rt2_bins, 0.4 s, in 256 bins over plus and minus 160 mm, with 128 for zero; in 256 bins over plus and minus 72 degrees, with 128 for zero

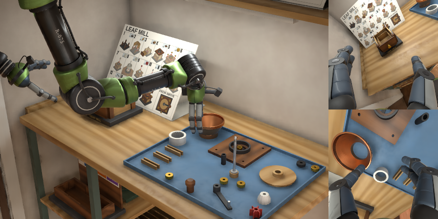R 578 -313 101, 9 -2 -100, -83 -55 -7, 82, tips 0 -51 146, 12 49 147, -12 48 147. L 306 134 211, 88 -10 -46, -37 -76 -54, 126, tips 0 75 145, 12 -74 147, -12 -74 147. Base. Camera -570 -1291 880, 64 63 -44, 69 -72 -3

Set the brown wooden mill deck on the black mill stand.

0 165 62 113 131 135 107 88 128 128 128 128 128 128 128 128 128 128 128 128 128 128 128 0 128 128 128 128 128 128 128 128 128 128 128 128
